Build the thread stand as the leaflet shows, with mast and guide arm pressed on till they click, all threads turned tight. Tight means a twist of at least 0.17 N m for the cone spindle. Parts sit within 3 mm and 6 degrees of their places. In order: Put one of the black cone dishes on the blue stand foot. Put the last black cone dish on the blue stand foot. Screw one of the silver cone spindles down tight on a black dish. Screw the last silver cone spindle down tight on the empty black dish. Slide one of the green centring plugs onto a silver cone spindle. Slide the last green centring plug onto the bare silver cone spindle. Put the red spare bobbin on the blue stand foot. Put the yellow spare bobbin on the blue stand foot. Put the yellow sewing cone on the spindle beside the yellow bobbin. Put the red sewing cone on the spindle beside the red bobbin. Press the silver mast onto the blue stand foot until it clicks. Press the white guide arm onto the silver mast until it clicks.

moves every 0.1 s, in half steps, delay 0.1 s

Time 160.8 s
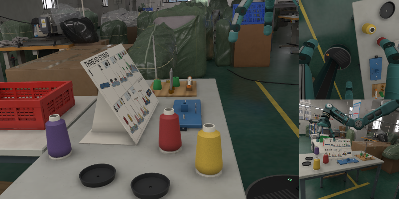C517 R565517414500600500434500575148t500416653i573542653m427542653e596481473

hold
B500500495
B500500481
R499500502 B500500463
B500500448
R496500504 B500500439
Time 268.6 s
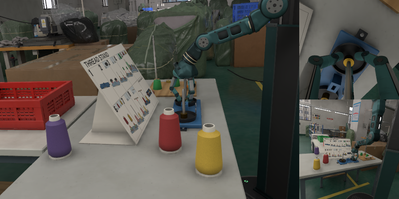C517 R531591537498600503598503483031t500476652i520512652m479512652e607504517

R501500498502448496500m501500500
R500500500501442498500
R499500502501432498500
R497500501501416498500
R498500499502404496500
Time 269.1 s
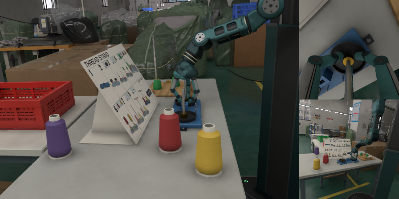C517 R532591536499600504596500529032t500476652i521512652m479512652e604504517

R497500501502398496500
R497500501502394496500
R499500502501392494500
R499500502501392494500
R500500500503392495500
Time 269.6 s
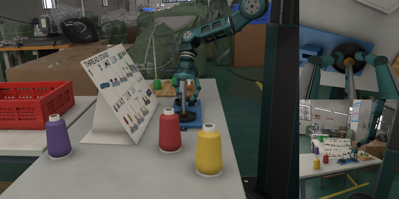C517 R531591536498600504530497595031t500476652i521512652m479512652e590503524

R500500500503392495500
R500500500503392495500
R500500500503392495500
R500500500503392495500
R498500499503394495500
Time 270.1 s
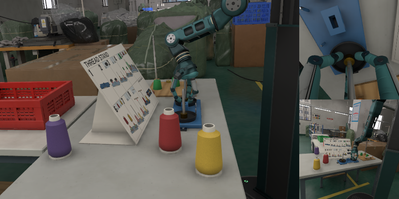C517 R531591536497600504434495575031t500476652i521512652m479512652e575500528

R498500499503392495500
R500500500503392495500
R501500498503394495500
R501500498503394495500
R501500498503392495500
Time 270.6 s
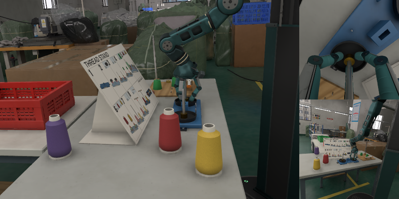C517 R531591536498600504402499483031t500476652i521512652m479512652e571499523

R500500500502392496500
R500500500502394496500
R502500501502394496500
R503500499502392496500
R501500498504392497500
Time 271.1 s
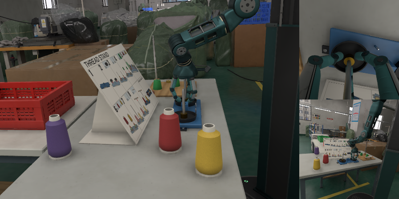C517 R531591536498600503463502407031t500476652i521512652m479512652e584503519

R500500500504394497500
R502500501502396496500
R502500501502398496500
R503502499502406496500t500503500i497498500m503498500
R500502500501424498500t500504500i496498500m504498500
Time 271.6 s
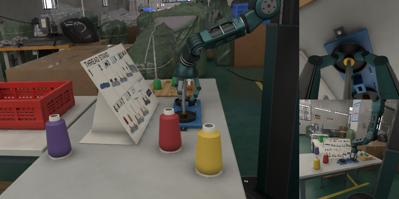C517 R531591536499600504559504419031t500476652i521512652m479512652e601504519

R500500500500438500500m504498500
R500500500501442498500t500504500i496498500m504498500
R499500502501454498500t500504500i496498500m504498500
R499500502500478500500t500499500i501500500m504498500
R500500500500494500500t500504498i494496497m506496497
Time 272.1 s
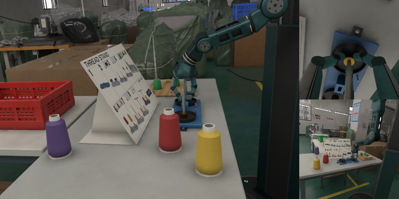C517 R531591536499600504594503466022t500480652i517510653m483510653e606504518

Rt500509496i487492493m513493493
Rt500510496
R501500503500510500500t500510495i486492492m513492492
R502500501499532502500
R500500500499550502500t500510495i486492492m515492491
